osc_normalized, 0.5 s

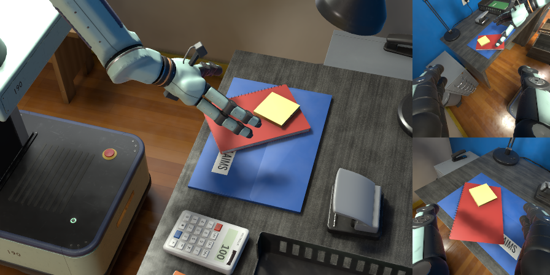R 658 -81 96, 63 44 -64, 61 -79 6, 152, tips 0 -101 171, 15 99 173, -15 99 173. L 462 233 283, 60 -46 -66, -70 -70 -14, 152, tips 0 92 177, 15 -91 178, -15 -91 178. Camera 947 -1018 1073, -24 62 -75, 95 31 -4

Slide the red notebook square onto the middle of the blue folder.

[0.044, 0.039, -0.043, 0.001, -0.007, 0.002, -1.00, 0.000, 0.000, 0.000, 0.000, 0.000, 0.000, 0.000, 0.000, 0.000, 0.000, 0.000, 0.000, 0.000, 0.000, 0.000, -1.00, 0.000, 0.000, 0.000, 0.000, 0.000, 0.000, 0.000, 0.000, 0.000]
